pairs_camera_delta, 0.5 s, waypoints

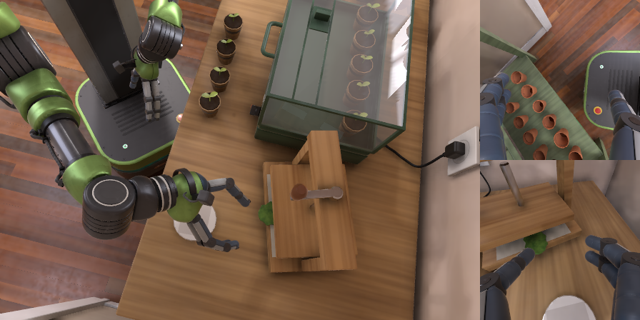R -8 117 628, 75 48 46, -32 87 -38, 67, tips 0 -43 146, 12 41 147, -12 41 147. L -275 -171 931, -27 68 68, -52 -70 49, 126, tips 0 75 145, 12 -74 147, -12 -74 147. Camera 1593, 8 -33 -94

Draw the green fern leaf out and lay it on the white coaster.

R: position x=+0 y=+19 z=+25 rotation rx=+0.1 ry=+0.3 rz=-1.3 grip=+1 thumb thumb_x=+0 thumb_y=+1 thumb_z=+0 index index_x=+0 index_y=+1 index_z=+0 middle middle_x=+0 middle_y=+1 middle_z=+0 | L: position x=+0 y=+0 z=+0 rotation rx=-0.2 ry=+0.3 rz=+0.2
